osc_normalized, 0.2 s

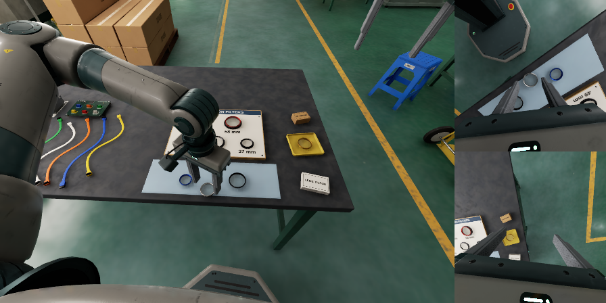R 749 -341 1096, 0 0 -100, -20 -98 0, 128. L 392 110 846, 0 0 -100, 36 93 0, 61. Camera 131 11 1336, 62 9 -78, 15 -99 0

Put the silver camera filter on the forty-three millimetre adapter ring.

[0.000, 0.000, 0.000, 0.000, 0.000, 0.000, -1.00, 0.003, 0.002, -0.040, 0.000, 0.000, 0.000, 0.09]
